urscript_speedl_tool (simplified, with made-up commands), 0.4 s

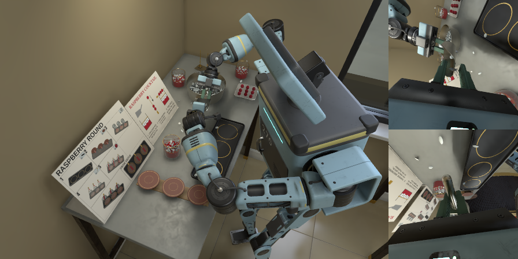R 60 943 1047, -22 74 -63, 97 11 -21, 15. L 37 890 937, 14 50 86, -12 87 -49, 30. Base. Camera 1970, 1 74 68, 100 -1 0

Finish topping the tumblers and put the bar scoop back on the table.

right: speedl(in_tool([0.000, 0.000, 0.000, 0.00, 0.00, 0.00]), a=5)
right: rq_move(255)
left: speedl(in_tool([0.000, 0.000, 0.003, 0.00, 0.00, 0.00]), a=5)
left: rq_move(196)
set_base([0.000, 0.000, 0.000])
